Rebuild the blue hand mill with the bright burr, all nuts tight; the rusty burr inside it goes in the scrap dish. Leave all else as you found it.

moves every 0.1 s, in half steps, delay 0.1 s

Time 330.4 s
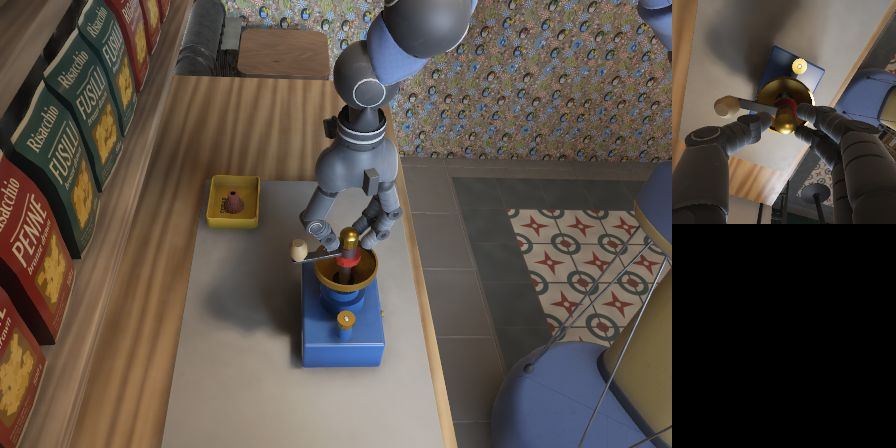C546 R514651391501600500588499548029t500473677i515524678m485525678e565525482

R504496499500396502500
R504498499500396500500e521474474
R504498499500396500500
R504496499500398500500
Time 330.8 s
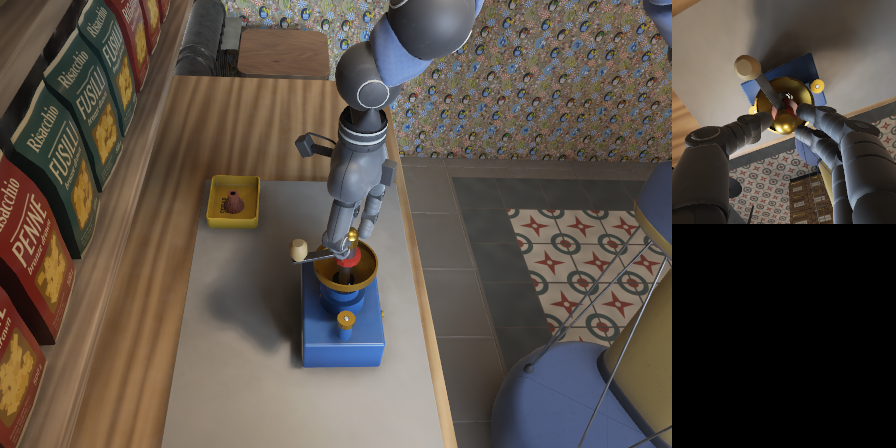C546 R514651390500600500522500598029t500473677i515524678m485525678e572517476

R504496499500398500500
R504496500500400500500
R506498501500400500500e505494491
R504496500500400502500t500506500i500495500m500494500e496504501
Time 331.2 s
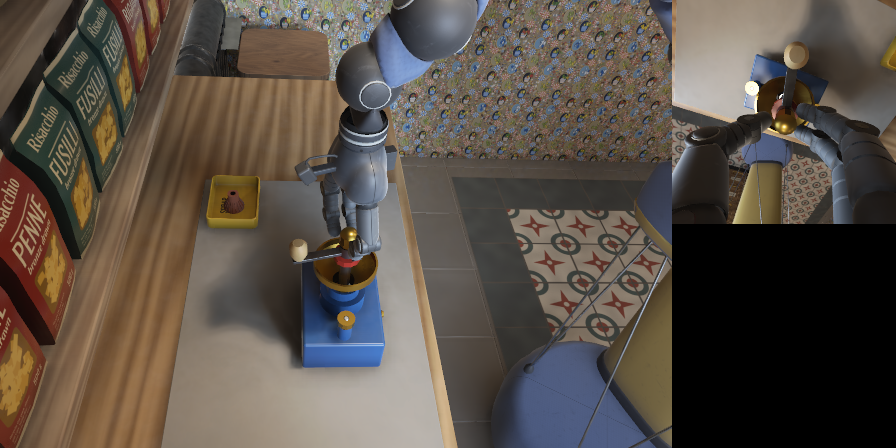C546 R515650391500600500451500587029t500473677i515524678m485525678e576513472

R504498500500400500500e492506503
R504498500500406500500t500502500i500499500m500499500e494504499
R502496498500436500500t500508497i500494498m500494498
R502496498t500515494i500489496m500488496
